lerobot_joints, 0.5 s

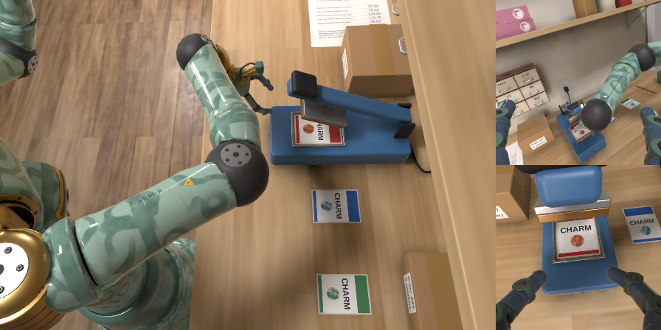R joints 82 17 -95 86 42 -102 -154, 488 -90 173, 46 -52 -72, -75 -67 0, 42, tips 0 -28 96, 0 25 97. L joints 38 34 11 119 -75 79 -128, 365 145 428, 33 -94 -7, -90 -29 -31, 83, tips 0 50 96, 0 -49 97. Torso joints 479. Camera 187 -394 795, 25 34 -91, 72 -70 -6
{"right_j1.pos": 82.5, "right_j2.pos": 17.3, "right_j3.pos": -94.7, "right_j4.pos": 85.5, "right_j5.pos": 41.9, "right_j6.pos": -102.4, "right_j7.pos": -154.1, "right_grip.pos": 50, "right_thumb_x.pos": 0.0, "right_thumb_y.pos": -27.7, "right_thumb_z.pos": 96.2, "right_index_x.pos": 0.0, "right_index_y.pos": 25.0, "right_index_z.pos": 96.6, "left_j1.pos": 38.5, "left_j2.pos": 34.2, "left_j3.pos": 10.9, "left_j4.pos": 118.8, "left_j5.pos": -74.8, "left_j6.pos": 78.8, "left_j7.pos": -128.4, "left_grip.pos": 100, "left_thumb_x.pos": 0.0, "left_thumb_y.pos": 49.7, "left_thumb_z.pos": 96.4, "left_index_x.pos": 0.0, "left_index_y.pos": -49.4, "left_index_z.pos": 96.7, "t1.pos": 479.2}

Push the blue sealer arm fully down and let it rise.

{"right_j1.pos": 100.8, "right_j2.pos": 17.4, "right_j3.pos": -99.7, "right_j4.pos": 74.0, "right_j5.pos": 65.7, "right_j6.pos": -99.6, "right_j7.pos": -159.0, "right_grip.pos": 20, "right_thumb_x.pos": 0.0, "right_thumb_y.pos": -16.0, "right_thumb_z.pos": 96.3, "right_index_x.pos": 0.0, "right_index_y.pos": 13.4, "right_index_z.pos": 96.6, "left_j1.pos": 38.9, "left_j2.pos": 34.5, "left_j3.pos": 10.6, "left_j4.pos": 118.7, "left_j5.pos": -74.6, "left_j6.pos": 78.5, "left_j7.pos": -128.2, "left_grip.pos": 100, "left_thumb_x.pos": 0.0, "left_thumb_y.pos": 49.7, "left_thumb_z.pos": 96.4, "left_index_x.pos": 0.0, "left_index_y.pos": -49.4, "left_index_z.pos": 96.7, "t1.pos": 477.2}
